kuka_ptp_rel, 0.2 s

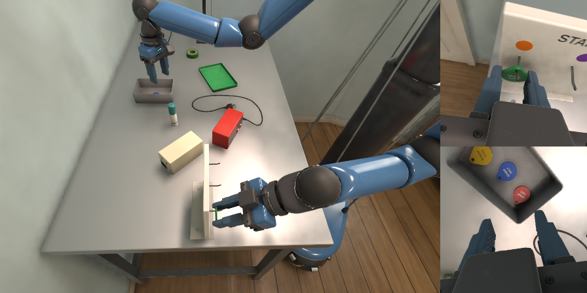R joints 34 34 72 0 -106 30, 535 -524 119, 0 0 -100, -90 -43 0, 52. L joints -13 7 96 18 -53 -20, 621 36 114, 68 -41 -61, -50 -87 2, 30. Torso joints 757. Base. Camera 738 192 615, -35 -51 -79, -85 53 4

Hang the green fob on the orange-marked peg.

L: GRIP(43.4)
